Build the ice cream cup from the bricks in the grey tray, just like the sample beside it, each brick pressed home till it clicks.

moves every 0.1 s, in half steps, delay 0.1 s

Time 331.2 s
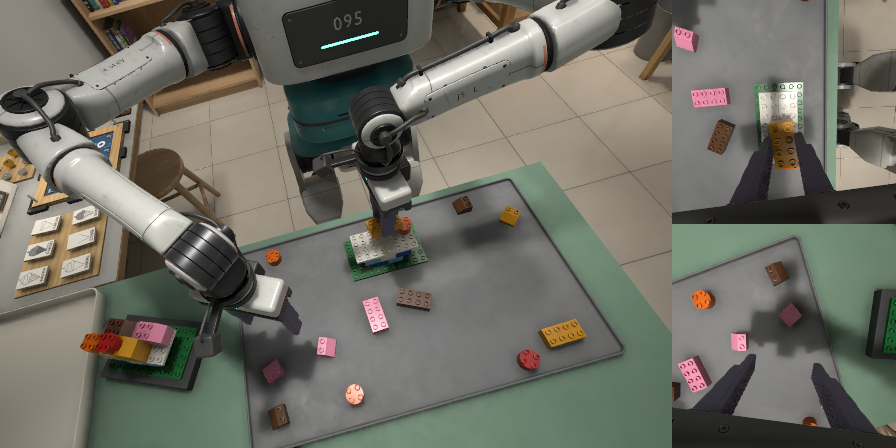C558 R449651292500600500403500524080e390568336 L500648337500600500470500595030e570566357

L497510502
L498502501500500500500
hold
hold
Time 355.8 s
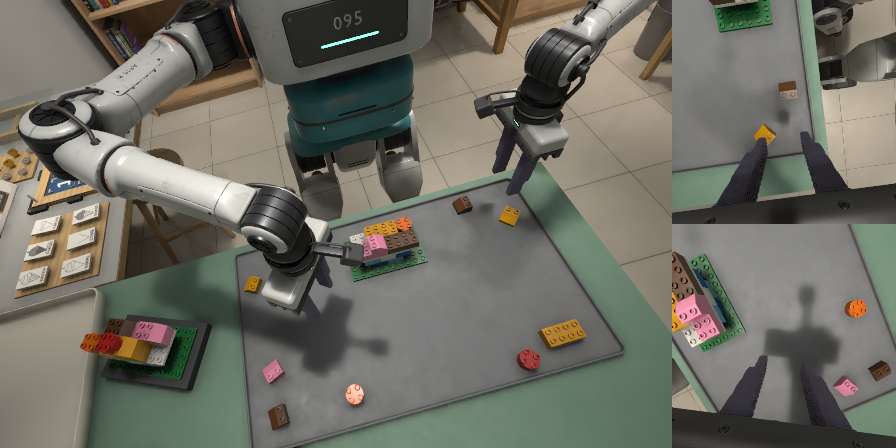C558 R468650299500600501460501409048e401571331 L563651359500600500477500597047e619572406

R424534421498548501500
R427534424498546501500
R432532432497542499500
R453532452497530499500
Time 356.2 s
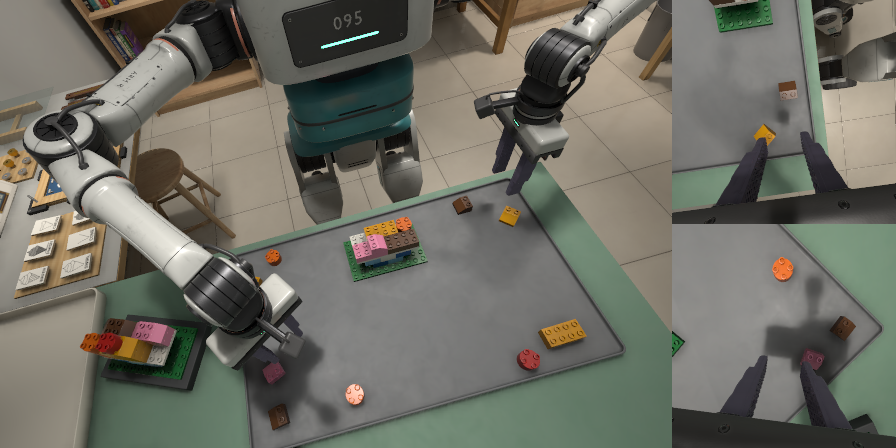C558 R451658282500600501429501430048e397576331 L563651359500600500477500597047e619572406

R474530472498516501500
R491520487498506501500
R498506497
hold
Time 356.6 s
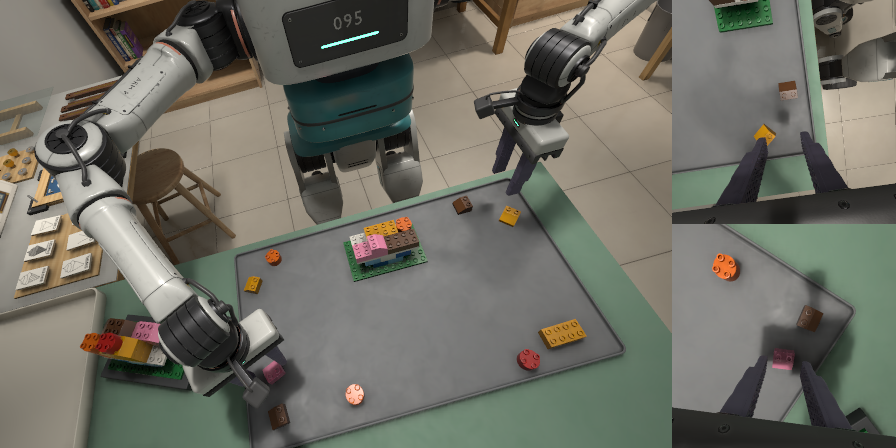C558 R444664274500600500419500441048e398580331 L563651358500600500477500597047e619572406

hold
R501514502500498500500
R501528502500496500500
R501534502500496500500e508506497
